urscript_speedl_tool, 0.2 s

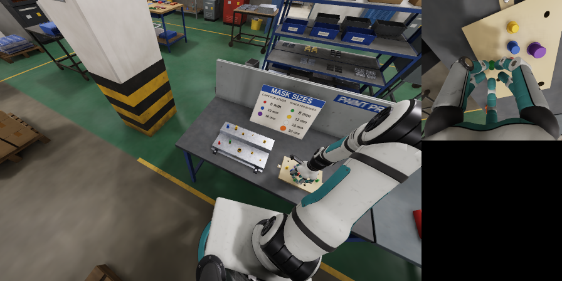R 519 804 315, 0 100 0, 98 0 -20, 27, tips 0 -22 146, 21 -7 146, 12 17 147, -13 18 146, -20 -7 146. Base. Camera 866, 0 81 59, 100 0 0

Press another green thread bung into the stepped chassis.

speedl(in_tool([0.000, -0.005, 0.059, 0.00, 0.00, 0.00]), a=5)
rq_move(222)
set_thumb([0.000, 0.019, -0.004])
set_index([-0.024, 0.007, -0.011])
set_middle([-0.014, -0.027, -0.011])
set_ring([0.015, -0.022, -0.011])
set_little([0.023, 0.009, -0.011])
set_base([0.000, 0.000, 0.00])
